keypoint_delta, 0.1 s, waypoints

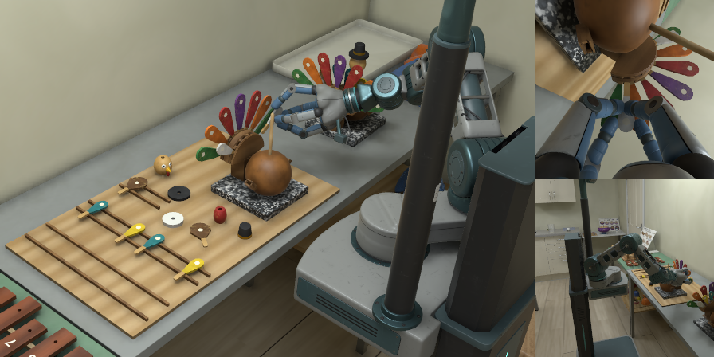R 89 954 1679, -93 37 7, -33 -89 32, 26, tips 0 -13 156, 9 0 157, 0 32 157, -27 0 157. Base. Camera 1114, 3 56 83, 100 -6 0

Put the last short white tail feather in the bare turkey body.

R498501497495489507505515497t500501500i497500498m500496499r503500499
